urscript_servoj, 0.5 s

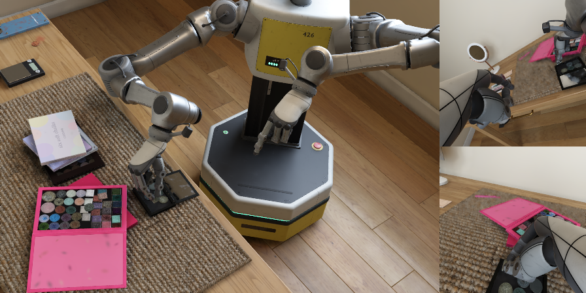R joints 51 59 -38 111 39 -91 106, 727 -320 53, 32 30 -90, 66 -75 -2, 0, tips 17 42 135, 18 60 136, 7 47 74, -11 44 66. L joints 117 53 -94 124 65 -57 86, 597 -29 183, 16 -8 -98, -89 41 -18, 0, tips 27 -85 102, 31 -118 131, 6 -44 71, -10 -41 63. Torso joints 447. Camera 1711 -99 1319, -68 -4 -73, -14 99 8
servoj([0.8955, 1.0262, -0.6574, 1.9431, 0.6879, -1.5870, 1.8527]) # right
rq_move(255) # right
set_thumb([0.017, 0.042, 0.135]) # right
set_index([0.018, 0.060, 0.136]) # right
set_middle([0.007, 0.047, 0.074]) # right
set_ring([-0.011, 0.044, 0.066]) # right
servoj([2.0467, 0.9253, -1.6382, 2.1679, 1.1314, -0.9898, 1.5064]) # left
rq_move(255) # left
set_thumb([0.027, -0.085, 0.102]) # left
set_index([0.031, -0.118, 0.131]) # left
set_middle([0.006, -0.044, 0.071]) # left
set_ring([-0.010, -0.041, 0.063]) # left
set_torso([0.447])

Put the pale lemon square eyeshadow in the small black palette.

servoj([0.8775, 0.9951, -0.6791, 1.9270, 0.6342, -1.6287, 1.9295]) # right
set_thumb([0.018, 0.047, 0.133]) # right
set_index([0.018, 0.056, 0.135]) # right
set_thumb([0.027, -0.085, 0.103]) # left
set_index([0.031, -0.118, 0.132]) # left
set_middle([0.006, -0.044, 0.070]) # left
